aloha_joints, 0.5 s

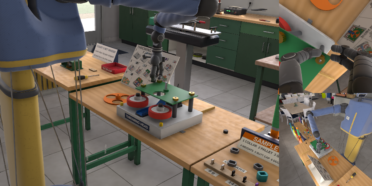R joints 83 31 -106 111 -74 -13 134, 644 -100 918, 0 0 -100, 82 57 0, 25, tips 0 -23 157, 15 24 160, -15 25 160. Torso joints 866. Base. Camera -515 -1518 1548, 55 75 -36, 81 -58 3
[1.454, 0.548, -1.853, 1.934, -1.287, -0.224, 2.332, 0.16, 0.000, -0.023, 0.157, 0.015, 0.024, 0.160, -0.015, 0.025, 0.160, 0.866, 0.000, 0.000, 0.000]

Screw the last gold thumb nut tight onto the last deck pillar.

[1.515, 0.579, -1.946, 1.988, -1.218, -0.211, 1.366, 0.19, 0.000, -0.025, 0.158, 0.015, 0.024, 0.160, -0.015, 0.025, 0.160, 0.866, 0.000, 0.000, 0.000]
